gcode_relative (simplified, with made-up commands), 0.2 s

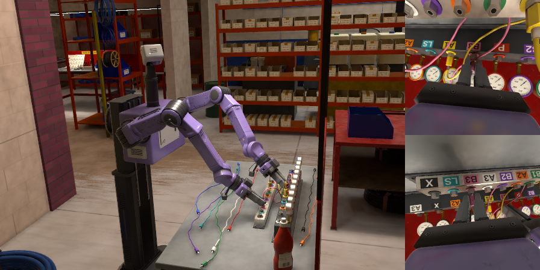R 631 -118 68, 71 30 -63, -38 93 1, 13. L 698 29 100, 73 -9 -67, 13 99 1, 13. Base. Camera 1113 -1666 859, -42 86 -29, 91 42 -5

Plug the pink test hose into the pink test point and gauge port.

T1 G91 G1 X0.0 Y0.0 Z0.0 A0.0 B0.0 C0.0 S0.3
T2 G91 G1 X0.1 Y0.0 Z1.6 A0.1 B0.3 C0.0 S0.1
